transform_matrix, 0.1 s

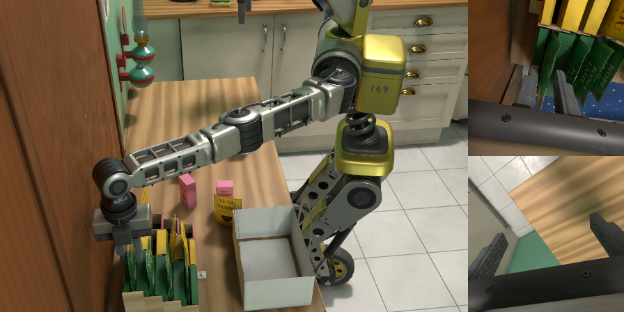R 380 -349 308, 0 0 -100, 0 100 0, 110. L 424 663 157, -5 -1 -100, -95 -31 5, 21. Base. Camera 61 1336 949, 17 -79 -59, -98 -21 0
right matrix: -1.000 0.000 -0.002 0.380 0.000 1.000 -0.001 -0.349 0.002 -0.001 -1.000 0.308; gripper: 0.110
left matrix: 0.309 -0.950 -0.046 0.424 -0.951 -0.309 -0.010 0.663 -0.004 0.047 -0.999 0.157; gripper: 0.021
base: 0.000 0.000 0.000

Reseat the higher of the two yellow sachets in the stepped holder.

left matrix: 0.309 -0.950 -0.046 0.424 -0.951 -0.309 -0.011 0.663 -0.004 0.047 -0.999 0.167
